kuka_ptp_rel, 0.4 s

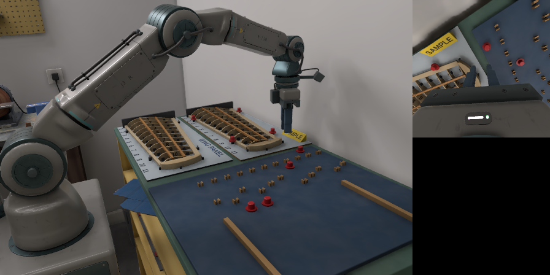R joints -1 50 12 59 -10 72 35, 711 85 82, 0 0 -100, -38 -92 0, 24. Torso joints 510. Base. Camera 161 -662 387, 34 88 -34, 92 -39 -7

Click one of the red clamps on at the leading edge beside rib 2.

PTP_REL {A1 1.89, A2 5.11, A3 0.59, A4 -7.56, A5 -0.92, A6 2.71, A7 -7.86}
